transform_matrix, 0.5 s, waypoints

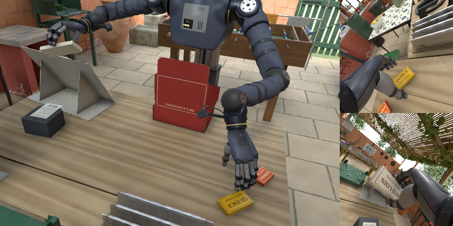R 599 -333 1126, 71 0 -71, 71 0 71, 53, tips 15 12 124, 21 80 125, 4 80 125, -13 71 121, -27 76 109. L 639 396 889, 2 0 -100, -74 -68 -1, 85, tips 15 3 125, 21 -96 125, 4 -96 125, -12 -98 122, -28 -98 106. Base. Camera 1211 475 1422, -76 -40 -52, -49 87 5
right matrix: 0.002 0.706 0.708 0.599 1.000 0.001 -0.004 -0.333 -0.003 0.708 -0.706 1.126; gripper: 0.053; thumb: 0.015 0.012 0.124; index: 0.021 0.080 0.125; middle: 0.004 0.080 0.125; ring: -0.013 0.071 0.121; little: -0.027 0.076 0.109
left matrix: 0.675 -0.738 0.015 0.639 -0.738 -0.675 -0.004 0.396 0.013 -0.008 -1.000 0.889; gripper: 0.085; thumb: 0.015 0.003 0.125; index: 0.021 -0.096 0.125; middle: 0.004 -0.096 0.125; ring: -0.012 -0.098 0.122; little: -0.028 -0.098 0.106
base: 0.000 0.000 0.000

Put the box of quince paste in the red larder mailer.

right matrix: 0.002 0.706 0.708 0.598 1.000 0.000 -0.003 -0.333 -0.002 0.708 -0.706 1.126; gripper: 0.038; thumb: 0.017 0.035 0.121; index: 0.021 0.066 0.124; middle: 0.004 0.073 0.123
left matrix: 0.827 -0.562 0.001 0.653 -0.562 -0.827 0.001 0.425 0.000 -0.002 -1.000 0.866; index: 0.021 -0.097 0.125; middle: 0.004 -0.097 0.125
